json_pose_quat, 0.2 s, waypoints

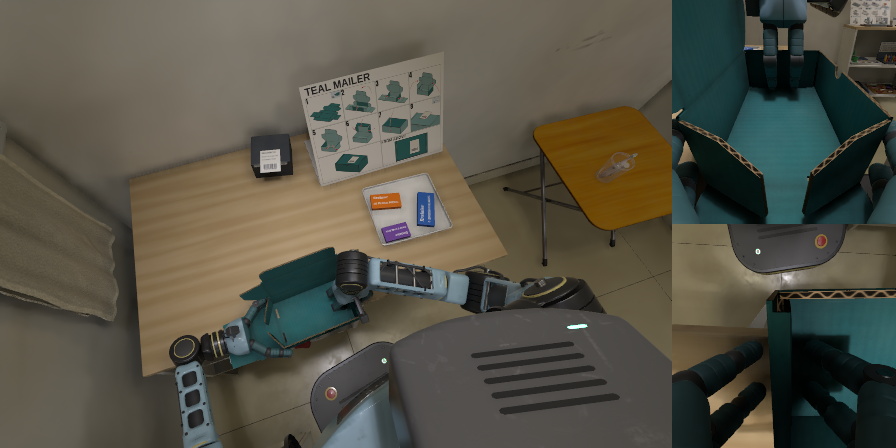R 319 -47 824, 0 0 -100, 13 99 0, 30, tips 19 -23 131, 19 23 131, -19 22 131, -19 -23 131. L 345 140 831, -14 -97 -21, -99 14 0, 112, tips 19 76 125, 19 -76 125, -19 -76 125, -19 76 125. Base. Camera 152 75 1701, 38 -20 -90, -48 -87 -1
{"right": {"position": [0.319, -0.047, 0.824], "rotation": [0.002, -0.065, -0.998, -0.001], "gripper": 0.030, "thumb": [0.019, -0.023, 0.131], "index": [0.019, 0.023, 0.131], "middle": [-0.019, 0.022, 0.131], "ring": [-0.019, -0.023, 0.131]}, "left": {"position": [0.345, 0.140, 0.831], "rotation": [0.476, 0.508, -0.588, 0.412], "gripper": 0.112, "thumb": [0.019, 0.076, 0.125], "index": [0.019, -0.076, 0.125], "middle": [-0.019, -0.076, 0.125], "ring": [-0.019, 0.076, 0.125]}, "base": [0.000, 0.000, 0.000]}

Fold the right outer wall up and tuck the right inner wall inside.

{"right": {"position": [0.319, -0.047, 0.850], "thumb": [0.019, -0.023, 0.130], "middle": [-0.019, 0.023, 0.131]}, "left": {"gripper": 0.111, "index": [0.019, -0.074, 0.126]}}
